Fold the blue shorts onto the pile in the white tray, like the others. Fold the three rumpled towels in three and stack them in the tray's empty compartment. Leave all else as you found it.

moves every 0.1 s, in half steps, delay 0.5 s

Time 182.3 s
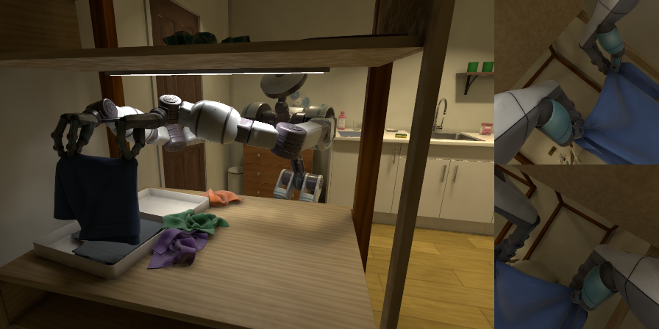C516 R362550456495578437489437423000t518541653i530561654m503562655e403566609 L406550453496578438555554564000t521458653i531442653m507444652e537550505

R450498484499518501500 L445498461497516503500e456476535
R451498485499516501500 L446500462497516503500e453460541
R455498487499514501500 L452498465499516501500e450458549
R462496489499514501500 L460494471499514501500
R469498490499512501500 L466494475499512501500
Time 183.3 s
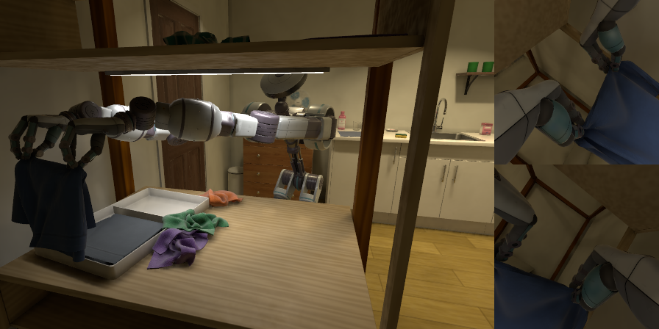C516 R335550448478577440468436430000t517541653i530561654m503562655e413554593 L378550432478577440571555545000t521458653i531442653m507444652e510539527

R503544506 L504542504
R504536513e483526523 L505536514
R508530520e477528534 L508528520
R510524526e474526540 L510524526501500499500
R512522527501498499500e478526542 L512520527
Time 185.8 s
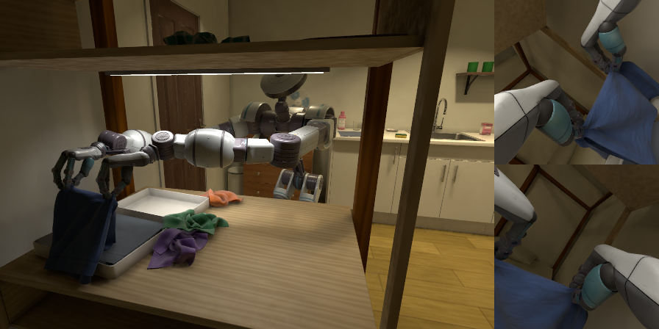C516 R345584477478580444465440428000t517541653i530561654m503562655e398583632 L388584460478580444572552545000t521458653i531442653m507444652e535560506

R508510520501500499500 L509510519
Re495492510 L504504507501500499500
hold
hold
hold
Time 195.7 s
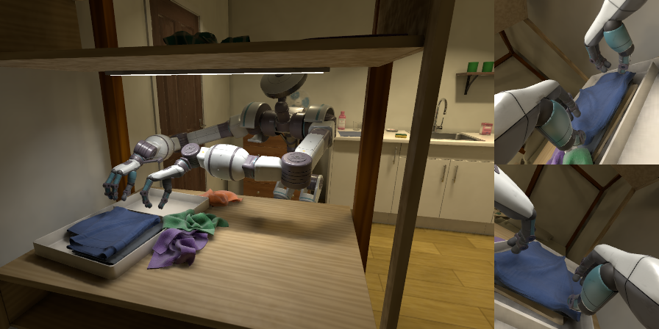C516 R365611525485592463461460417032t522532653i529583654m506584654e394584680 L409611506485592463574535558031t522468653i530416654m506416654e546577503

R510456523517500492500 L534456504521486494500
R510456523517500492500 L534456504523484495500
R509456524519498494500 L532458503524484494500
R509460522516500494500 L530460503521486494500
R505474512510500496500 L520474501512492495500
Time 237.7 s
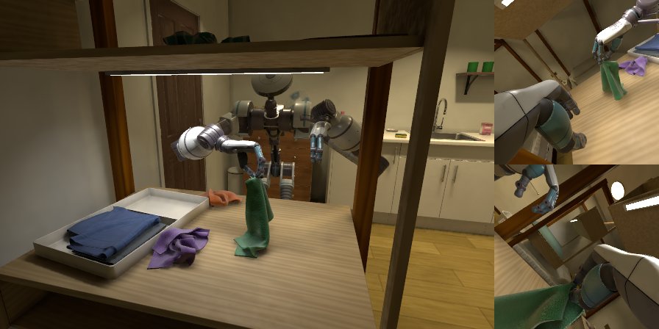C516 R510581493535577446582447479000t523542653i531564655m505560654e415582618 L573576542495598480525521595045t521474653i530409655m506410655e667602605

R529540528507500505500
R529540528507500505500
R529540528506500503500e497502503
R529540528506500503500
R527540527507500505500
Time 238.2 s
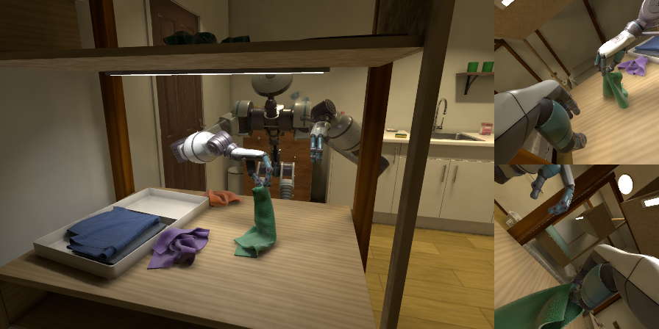C516 R517591499533580450584451477000t523542653i531564655m505560654e414584619 L573576542495598480525521595045t521474653i530409655m506410655e667602605

R529536525508498506500
R527534524508498506500
R527530521510500505500
R527530521511500506500
R527530521510500507500
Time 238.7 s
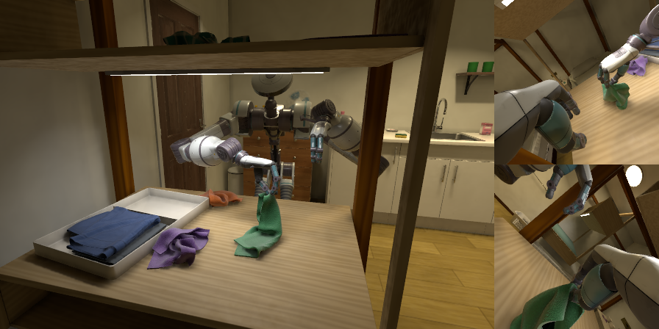C516 R524602507530584455586455474000t523542653i531564655m505560654e413585620 L573576542495598480525521595045t521474653i530409655m506410655e667602605

R526530522510500507500
R526532522511500506500e509492489
R526530522511500506500
R526530522510500507500
R527530521508500506500
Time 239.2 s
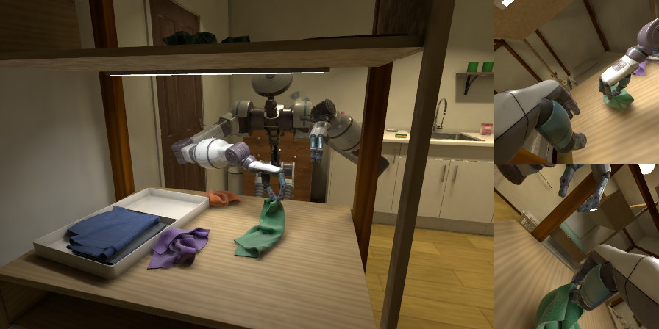C516 R531611513526589462588462471000t523542653i531564655m505560654e415586619 L573576542495598480525521595045t521474653i530409655m506410655e667602605

R527532521508500506500
R525532521511500506500
R525530521510500507500
R525528521508500506500
R516518515506500503500
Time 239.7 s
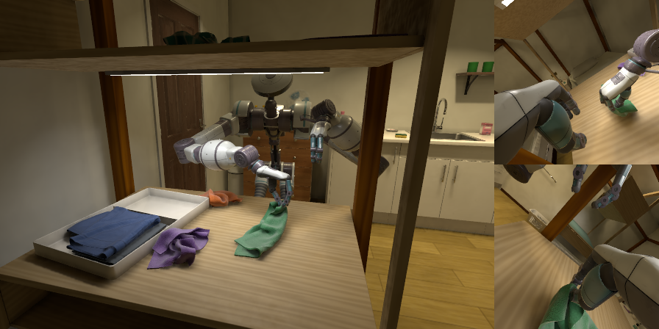C516 R538619519520593470590471468000t523542653i531564655m505560654e418584616 L573576542495598480525521595045t521474653i530409655m506410655e666602605

R504506504
hold
hold
hold
hold
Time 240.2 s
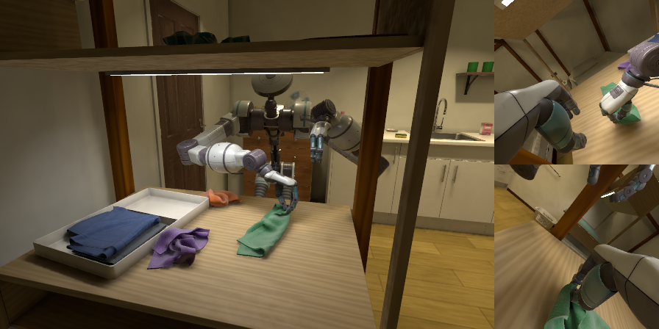C516 R544627525515596478591478466000t523542653i531563655m505560654e423586613 L573576542495598480525521595045t521474653i530409655m506410655e666602605

Rt501523491i499488494m501500497
Rt500502498i499511501m500518501
Rt499486500i499523500m500522501
Rt499482501i499522500m501525501
Rt499484501i500518498
Rt499494500i500507499m501507499
Rt500499500
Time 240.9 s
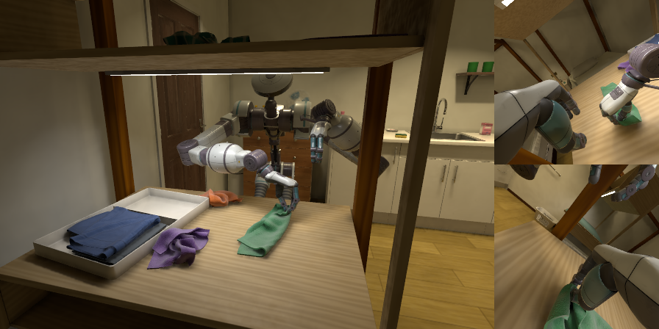C516 R544627525515596478591478466000t523542653i531564655m505561654e423586613 L573576542495598480525521595045t521474653i530409655m506410655e666602605

hold
hold
hold
hold
hold
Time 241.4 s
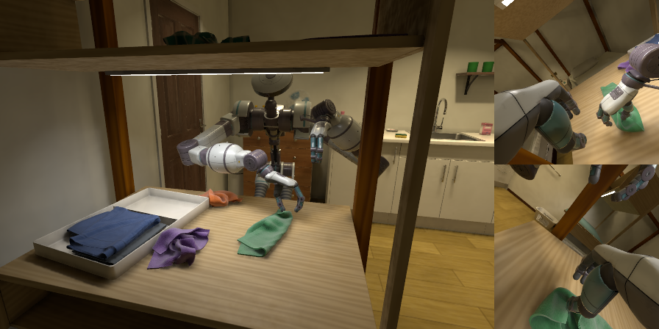C516 R544627525515596478591478466043t521526653i530590654m506589654e423586613 L573576542495598480525521595045t521474653i530409655m506410655e666602605

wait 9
R499482499503500503500
R497464500507500505500
R494454500507500505500e503460486
R494458503508500506500
R493456501508500506500
R492458497507502505500
R473470479506514503500
R455484463507524502500
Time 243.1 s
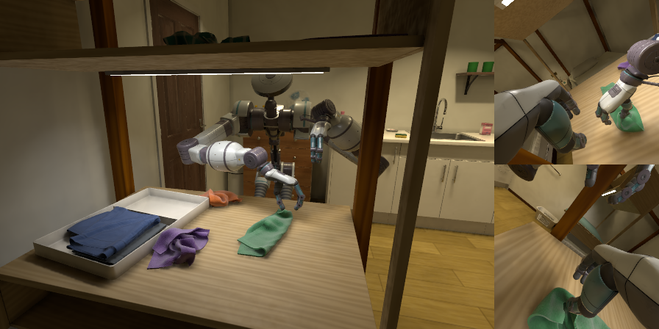C516 R544624525513597480592480465043t521526653i530590654m506589654e423583612 L573576542495598480525521595045t521474653i530409655m506410655e666602605

R442490455506530500500
R443488452506530500500e484478506
R443488452506530500500e486476505
R443490452504532502500e490480504
R441490454504532502500e491482502
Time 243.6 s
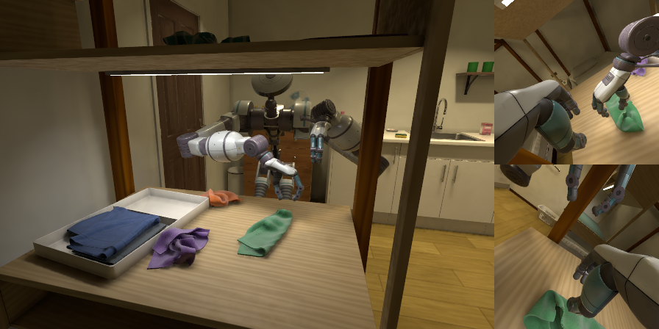C516 R539613523508599486590487458043t521526653i530590654m506589654e423574610 L573576542495598480525521595045t521474653i530409655m506410655e667602605

R443488452504530502500e494478500
R443490452504530502500
R444488454504530502500
R444488454504530502500
R444488454504530502500
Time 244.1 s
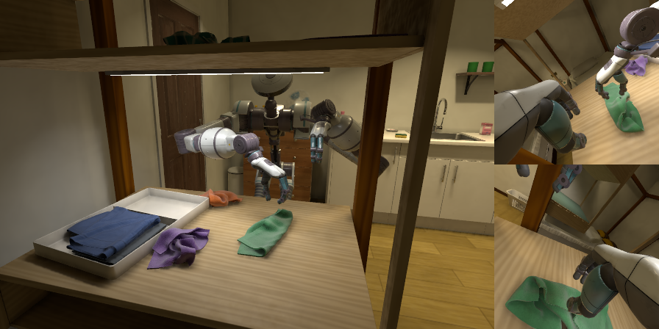C516 R524610511505599490575490434043t521526653i530590654m506589654e420569611 L573576542495598480525521595045t521474653i530409655m506410655e667602605

R443490452504532502500
R443490452506532500500
R443490452504530502500e512476489
R443488452504530502500
R443488452504530502500
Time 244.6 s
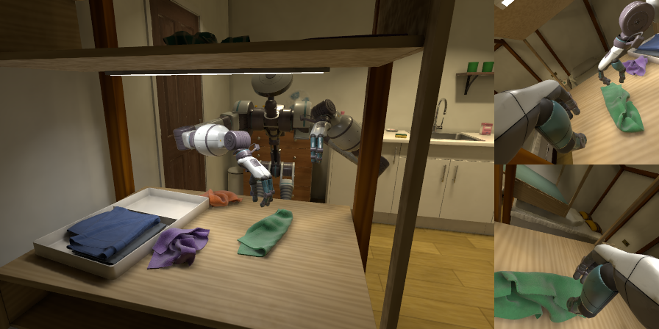C516 R510608500502600494556494418043t521526653i530590654m506589654e420565610 L573576542495598480525521595045t521474653i530409655m506410655e666602605

R447492457504528502500
R467494473501518501500
R486498491
hold
R501500501
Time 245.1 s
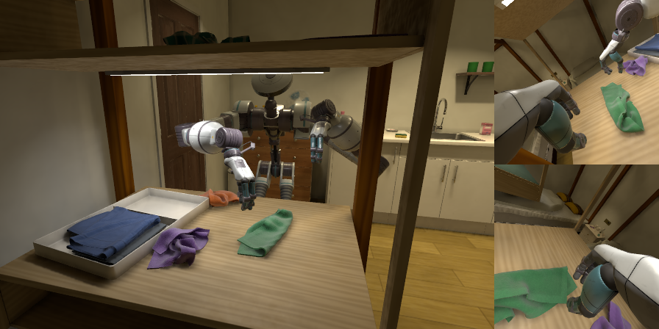C516 R493605486501600499529499404043t521526653i530590654m506589654e424560607 L573576542495598480525521595045t521474653i530409655m506410655e667602605

hold
hold
hold
R500502500
hold
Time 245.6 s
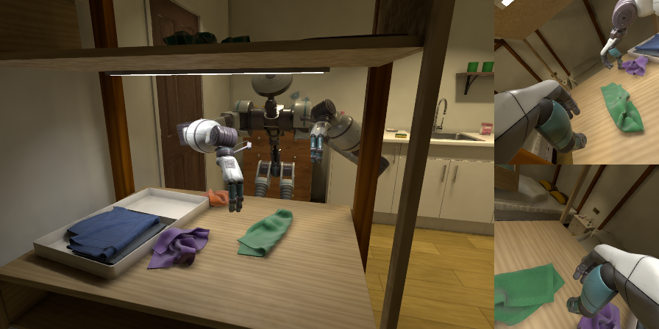C516 R487604482500600500518500402043t521526653i530590654m506589654e425559606 L573576542495598480525521595045t521474653i530409655m506410655e667602605

hold
hold
R509518489500492500500
R518538478500484500500
R521550473500480500500
R520548471500480500500e533520486
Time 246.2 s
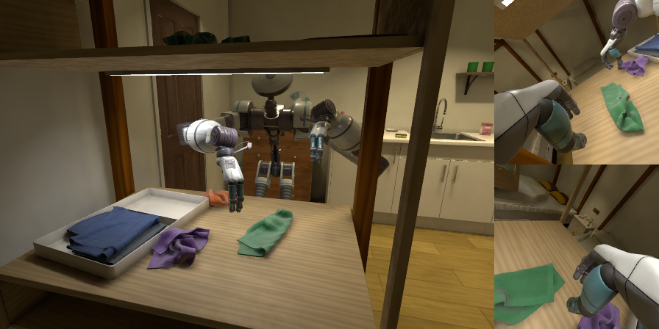C516 R487604482500600500518500402043t521526653i530590654m506589654e425559606 L573576542495598480525521595045t521474653i530409655m506410655e667602605

R519548474500480500500
R519544474497478500500
R519546474497478500500
R518548472500480500500
R520548471500480500500
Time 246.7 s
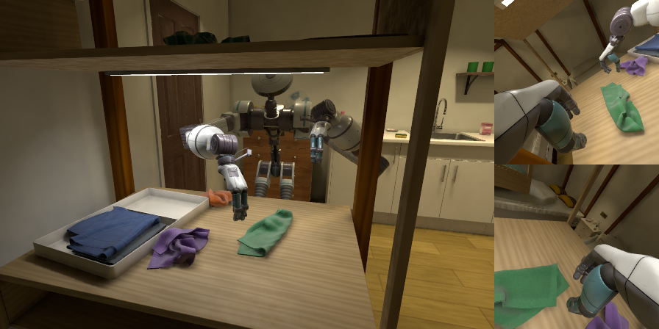C516 R491613477500600501531501405043t521526653i530590654m506589654e432564603 L573576542495598480525521595045t521474653i530409655m506410655e667602605

R519542474500482500500
R512528484499488501500
hold
hold
hold
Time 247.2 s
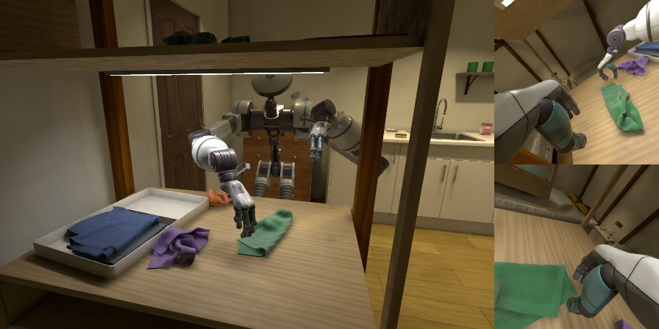C516 R495624471500600501547501412043t521526653i530590654m506589654e441569599 L573576542495598480525521595045t521474653i530409655m506410655e667602605

hold
hold
R501514501499498499500
R501528501497496497500
R499538501496494496500
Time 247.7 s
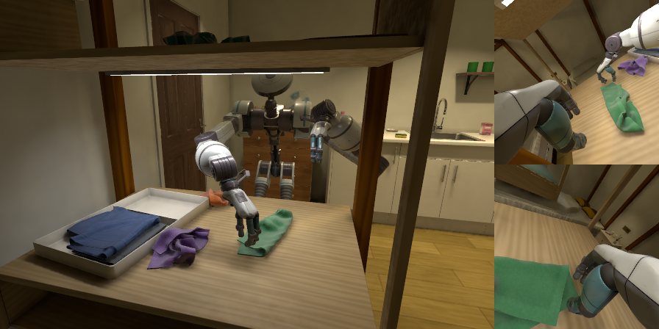C516 R497629468499600500553500415043t521526653i530590654m506589654e450572596 L573576542495598480525521595045t521474653i530409655m506410655e667602605

R500534500
R500522500497498497500
R501508501499498499500
R499500501
hold
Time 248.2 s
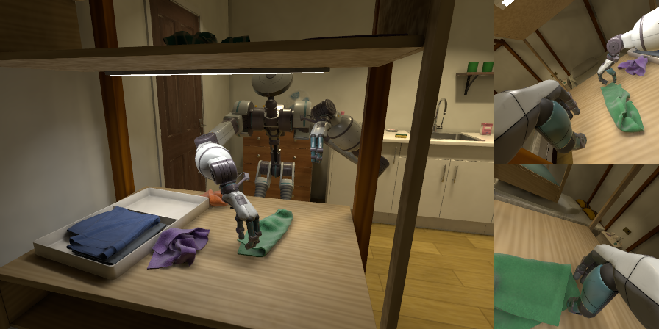C516 R498632468501600499555499416043t521526653i530590654m506589654e449574597 L573576542495598480525521595045t521474653i530409655m506410655e667602605

hold
hold
hold
R499498499
hold
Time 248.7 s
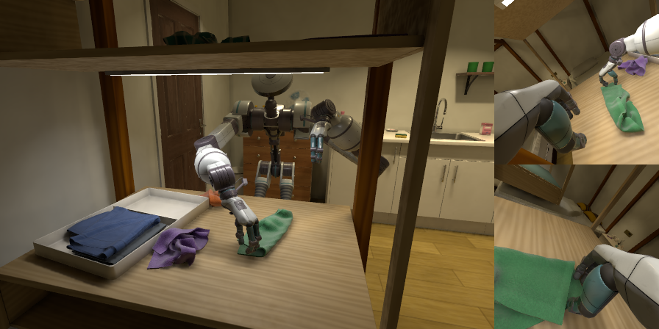C516 R498636468502600497557497418043t521526653i530590654m506589654e449578598 L573576542495598480525521595045t521474653i530409655m506410655e667602605

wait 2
R500502500
R500504500
R500506500
R500508500
R500508500
R500508500
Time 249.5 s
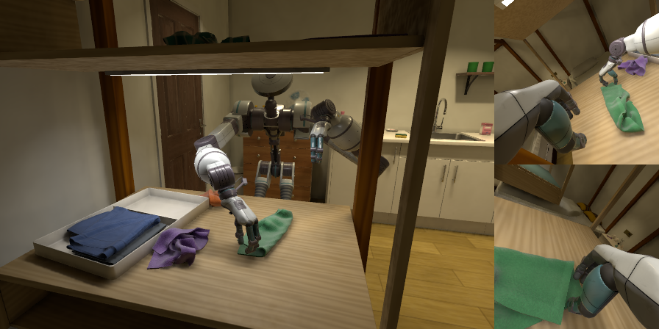C516 R497636468502600497556497418043t521526653i530590654m506589654e449578597 L573576542495598480525521595045t521474653i530409655m506410655e667602605

R500508500
R500510500
hold
hold
hold
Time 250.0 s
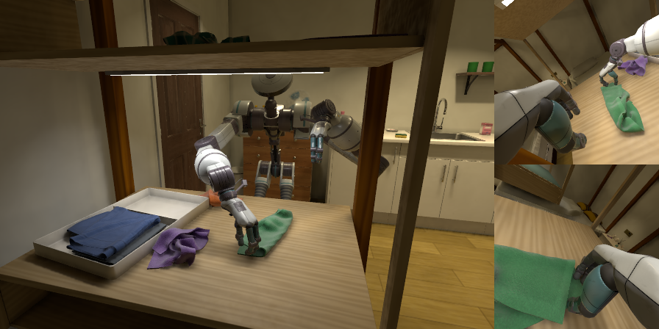C516 R497637468502600497556497418042t521527653i530590654m506589654e450578598 L573576542495598480525521595045t521474653i530409655m506410655e667602605

hold
Rt500503500i500498500m500497500
Rt500505500i500496500m500496500
hold
Ri500496500m500496500
Rt501504500i500496500m500496500
Rt501504500i500496500m500496500
Rt501505500i500496500m500496500
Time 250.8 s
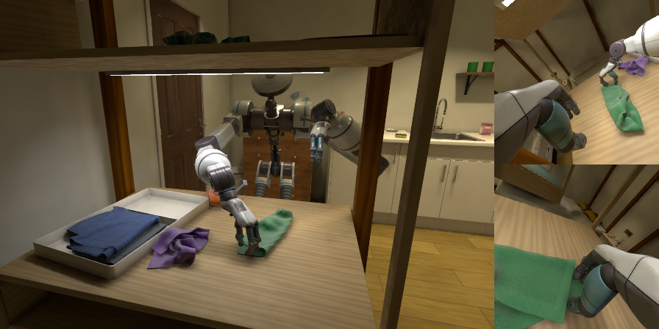C516 R497638468502600498556497418042t521527653i530589654m506589654e450578597 L573576542495598480525521595045t521474653i530409655m506410655e667602605

Rt500505500i500496500m500496500
Rt500505500i500496500m500496500
Rt500505500i500496500m500496500
Rt500506500i500496500m500496500
Rt501506500i500495500m500496500
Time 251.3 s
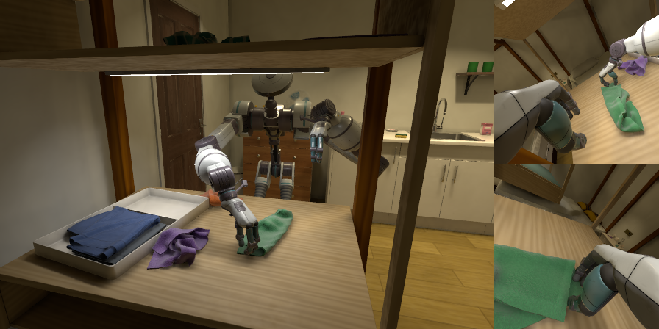C516 R497637468502600498556497418032t521531653i530583654m506582654e450578597 L573576542495598480525521595045t521474653i530409655m506410655e667602605

Rt501506499i500495500m500496500
Rt501506499i500495500m500496500
R501510499t500506500i500495500m500496500
Ri500494500m500496500
R500510500t500504500i500494500m500495500
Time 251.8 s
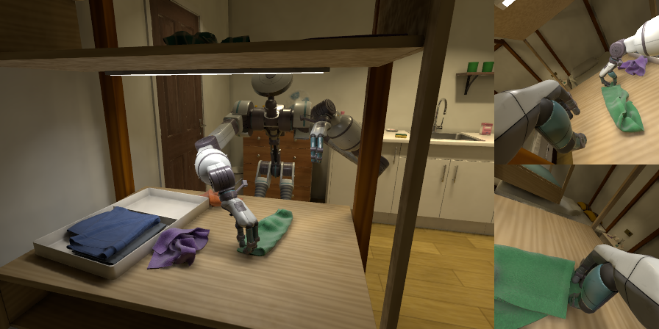C516 R497637468502600498556497418021t521536654i530578655m506576654e450578597 L573576542495598480525521595045t521474653i530409655m506410655e667602605

Rt500506499i500494499m500495500
Rt501506499i500493499m500495500
Rt500506500i500494500m500495500
Ri500495500m500495500
Rt501506498i500495498m500498499
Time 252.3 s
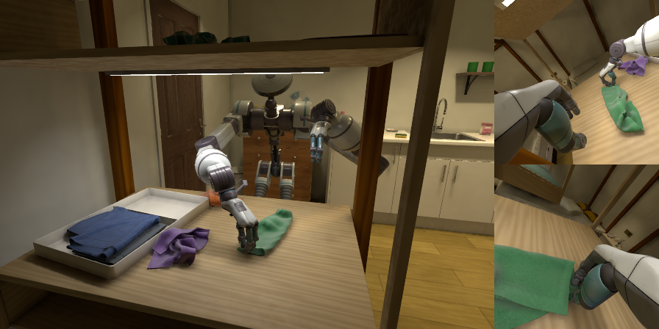C516 R498637468502600497556497418008t521542654i530571655m506570654e450579597 L573576542495598480525521595045t521474653i530409655m506410655e667602605

Rt502520493i499486495m500493497
R499510499t504531487i499480491m501489494
Rt505534485i498479490m501489494
Ri499479490m501492496
hold
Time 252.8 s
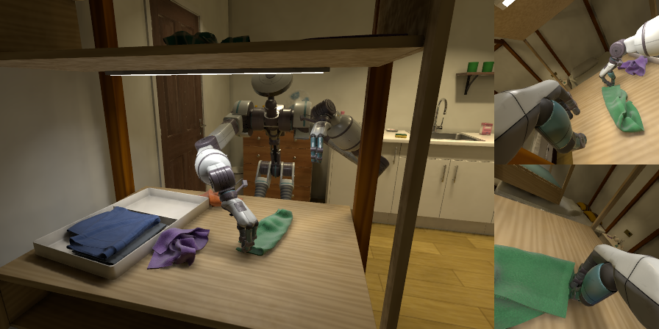C516 R498637468502600497556496418000t521547654i530563655m506563655e450579598 L573576542495598480525521595045t521474653i530409655m506410655e667602605

hold
R500510500
hold
hold
hold
